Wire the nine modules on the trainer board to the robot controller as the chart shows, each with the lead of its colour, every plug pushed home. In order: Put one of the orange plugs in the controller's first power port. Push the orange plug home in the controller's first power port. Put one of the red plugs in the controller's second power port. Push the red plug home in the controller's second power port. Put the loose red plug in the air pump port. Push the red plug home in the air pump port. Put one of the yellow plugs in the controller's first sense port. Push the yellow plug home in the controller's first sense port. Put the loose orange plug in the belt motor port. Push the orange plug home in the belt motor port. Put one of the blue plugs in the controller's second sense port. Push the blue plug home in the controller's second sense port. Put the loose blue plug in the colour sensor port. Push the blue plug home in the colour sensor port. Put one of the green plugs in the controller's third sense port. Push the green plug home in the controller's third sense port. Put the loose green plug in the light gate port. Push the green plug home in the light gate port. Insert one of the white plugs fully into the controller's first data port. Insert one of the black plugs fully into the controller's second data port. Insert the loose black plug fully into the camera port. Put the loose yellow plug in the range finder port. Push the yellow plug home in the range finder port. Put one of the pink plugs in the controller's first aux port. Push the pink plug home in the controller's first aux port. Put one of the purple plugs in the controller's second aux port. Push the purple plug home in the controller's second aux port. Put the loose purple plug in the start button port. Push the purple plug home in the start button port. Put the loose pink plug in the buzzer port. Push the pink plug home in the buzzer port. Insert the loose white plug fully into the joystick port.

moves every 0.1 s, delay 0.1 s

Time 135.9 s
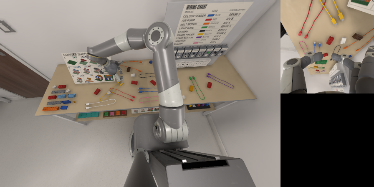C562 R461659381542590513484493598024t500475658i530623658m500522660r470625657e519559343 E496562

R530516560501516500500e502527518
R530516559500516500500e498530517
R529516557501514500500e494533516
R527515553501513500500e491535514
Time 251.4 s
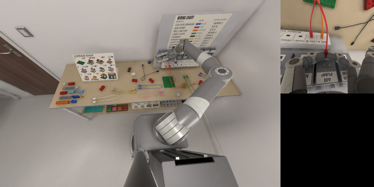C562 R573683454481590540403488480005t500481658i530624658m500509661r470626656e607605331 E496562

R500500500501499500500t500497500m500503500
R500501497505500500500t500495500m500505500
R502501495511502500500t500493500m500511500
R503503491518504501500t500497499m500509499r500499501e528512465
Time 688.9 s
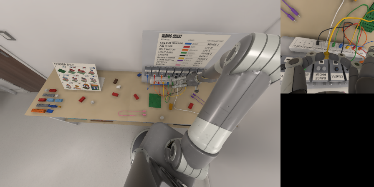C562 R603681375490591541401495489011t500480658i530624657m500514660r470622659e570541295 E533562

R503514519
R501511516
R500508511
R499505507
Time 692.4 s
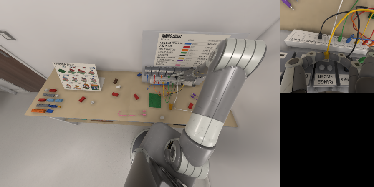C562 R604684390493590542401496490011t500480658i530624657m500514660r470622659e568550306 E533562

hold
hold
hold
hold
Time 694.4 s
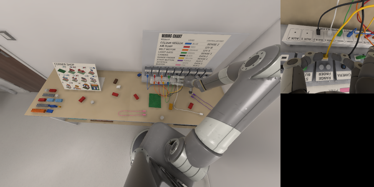C562 R603685387492570571400494495023t500476658i530624657m500522660r470625657e589549295 E533562

R501503496
hold
R500500500501500500500
hold
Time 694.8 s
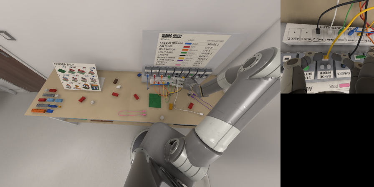C562 R603686385493562578400493496023t500476658i530624657m500522660r470625657e592552296 E533562

hold
Rt500505500m500494500
hold
Rm500494500
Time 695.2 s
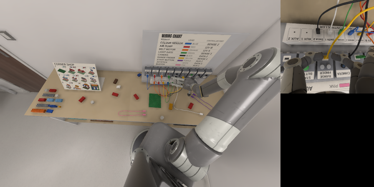C562 R603686385493561579400493496019t500478658i530624657m500520661r470625657e592552297 E533562

Rt500503500m500496500
Rt500503500
Rt500500499m500499499
Rt500502498i500499501m500493497r500497502
Rt500499500i500500499m500499500r500501500
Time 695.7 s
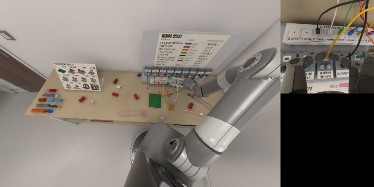C562 R603686385493562579400493497010t500482658i530624657m500515660r470625657e592552297 E533562

R500500501t500503499i500499501m500495498r500498502
R500500503t500502501i500502498m500503501r500502499
R500500505
R500500506i500503497
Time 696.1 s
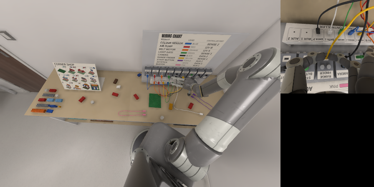C562 R603686386493562579400493497005t500483657i530622659m500511659r470624658e592552297 E533562

R500499507
R499499509
R498499511i500503497
R497499514t500498502
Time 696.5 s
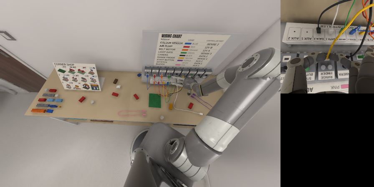C562 R604686387494562578400493497006t500485656i530622659m500514660r470625657e592553298 E533562

R497499515t500498503
Rt500497504i500503498
Rt500498502i500502498m500497499r500499501
R497499506t500501501i500498502m500494498r500496503
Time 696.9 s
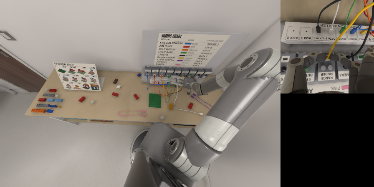C562 R604686389494562578400493498005t500486655i530623659m500514659r470625657e592554299 E533562

R497499502t500503500i500493506m500490496r500492507
R497499502m500492496r500493506
R498499502i500492506m500494497r500492506
Rt500502501i500492506m500497499r500492506
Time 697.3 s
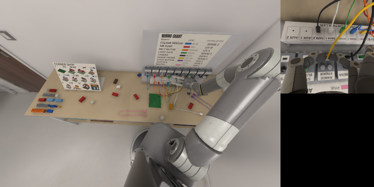C562 R604686388494562579400493497002t500486655i530618663m500511659r470619662e592553298 E533562

R499499502t500501501i500492506m500498499r500493505
Ri500494504m500499499r500495504
Rt500500501i500497501m500499499r500498501
R498498500t500497502i500505496m500502500r500504497
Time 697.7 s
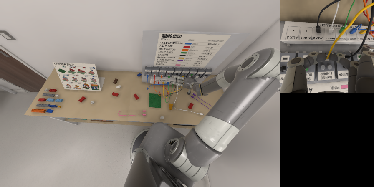C562 R604686388494562579400493497002t500486656i530609669m500511659r470610669e592553298 E533562

R498495497t500492502i500513491m500508500r500509493
R498490490t500490503i500515488m500510501r500512491
R499485480t500492501i500511491r500511491
R499479472t500495500i500506495m500505500
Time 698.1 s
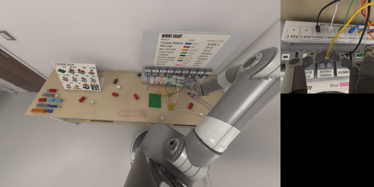C562 R603684386493562579400493497015t500480658i530619662m500518660r470617663e591551295 E533562

R499475467m500502500r500503497
R498474467r500504497
R498477471r500504496
R498484480r500502498
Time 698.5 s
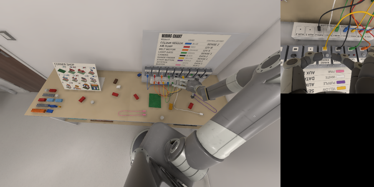C562 R603673373494561579400494497023t500476658i530625657m500522660r470622659e588540284 E533562

R499491488
R500496495
hold
hold
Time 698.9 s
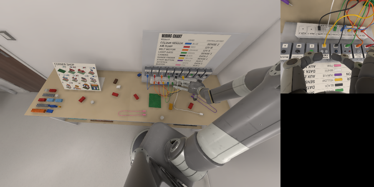C562 R602668366493561579400494497024t500475658i530625657m500522660r470625657e585536278 E533562

hold
B494500494
B481500478
R500499497 B467501460
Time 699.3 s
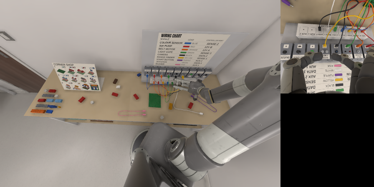C562 R602669366493562578400493497024t500475658i530625657m500522660r470624657e585536278 E533562

B458502447
R501499498 B456502446
B462502454
B475501469
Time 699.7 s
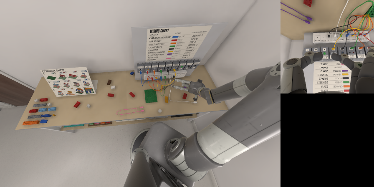C562 R602668366493561579400493496024t500475658i530625657m500522660r470624657e585536281 E533562

B489500488
R499501503
hold
hold
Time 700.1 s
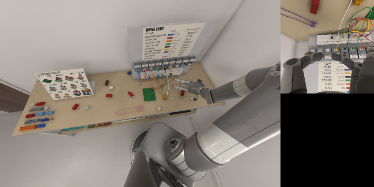C562 R602669366493561579400493496024t500475658i530625657m500522660r470624657e585536278 E533562

hold
hold
R499500500t500501500
R493497497498502500500
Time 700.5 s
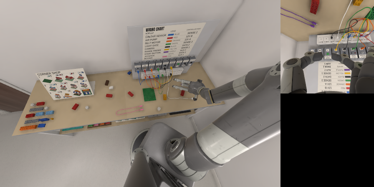C562 R602668366493562579400493497024t500475658i530625657m500522660r470624657e585536278 E533562

R486493494496504500500
R474489490492507500500
R463485486489509500500
R452480482486512501500
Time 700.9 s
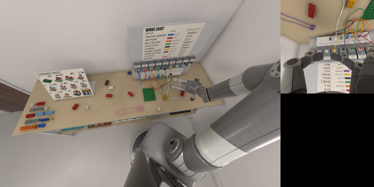C562 R594665363499568573400493505023t500476658i530625657m500522660r470624657e577531274 E533562

R449478480485513502500
R461483484488510502500
R476491491492506502500
R484495495494504502500
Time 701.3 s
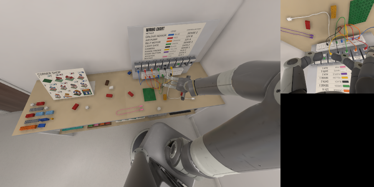C562 R576657355508580560403493522023t500476658i530625657m500522660r470624657e558522260 E533562

R484495495495504501500
R482494494495504501500
R483494494495504501500
R484494494495504501500
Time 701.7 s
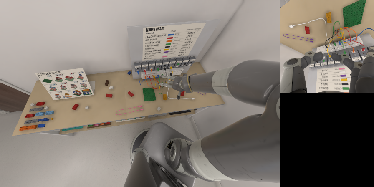C562 R569655352510584553404493529023t500476658i530625657m500522660r470624657e553520254 E533562

R471491489493507503500
R455487483489512505500
R448494480489514504500
R448506480492514503500
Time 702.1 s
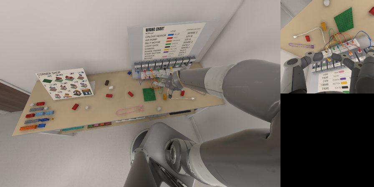C562 R554650346512591541410493543023t500476658i530625657m500522660r470624657e549519248 E533562

R456517483496512502500
R464524486499509501500
R467528487500508501500e489504526
R468529487500509500500
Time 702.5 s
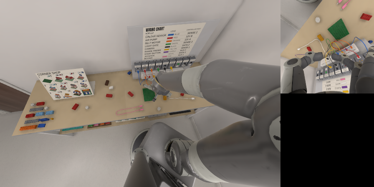C562 R536658339517593534419494558023t500476658i530625657m500522660r470624657e546520252 E533562

R464533485501510499500
R464534486502510499500
R462537485502511499500
R458541482502512499500
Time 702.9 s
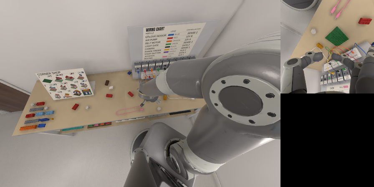C562 R521673333524592532428494569023t500476658i530625657m500522660r470624657e537524266 E533562

R455542482502512499500
R457542483501512499500
R465542485501510499500
R474541489501508499500
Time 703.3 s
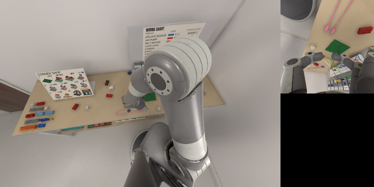C562 R503692325532590529442494582023t500476658i530625657m500522660r470624657e517536283 E533562

R485536495501505500500
R494529499501503501500
R501520501500501501500
R503512501
